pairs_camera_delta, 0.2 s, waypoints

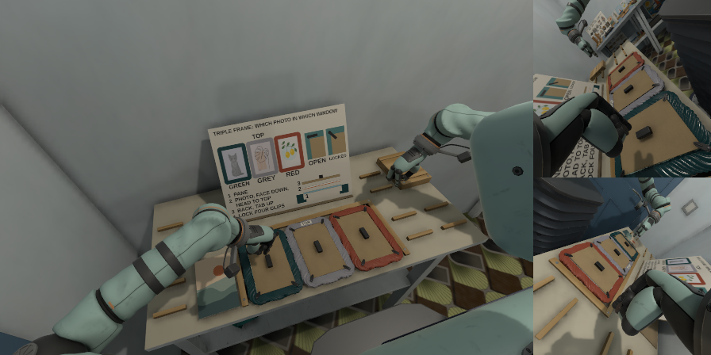R 376 18 710, 7 70 71, -96 24 -14, 0, tips 18 37 68, 15 39 104, 5 36 63. L -5 187 621, 7 70 71, -86 40 -31, 0, tips 18 -38 67, 14 -41 105, 5 -37 63. Base. Camera 659, -7 -70 -71

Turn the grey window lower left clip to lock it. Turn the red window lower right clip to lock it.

R: position x=+0 y=+0 z=+0 thumb thumb_x=+0 thumb_y=+1 thumb_z=+0 index index_x=+0 index_y=+1 index_z=+1 middle middle_x=+0 middle_y=+0 middle_z=+0 | L: position x=-46 y=-16 z=+6 rotation rx=+0.4 ry=+3.9 rz=+3.9 thumb thumb_x=+1 thumb_y=+0 thumb_z=+0 index index_x=+0 index_y=+0 index_z=+0 middle middle_x=+1 middle_y=+0 middle_z=+0 | base forward=+0 left=+0 turn_left=+0.0
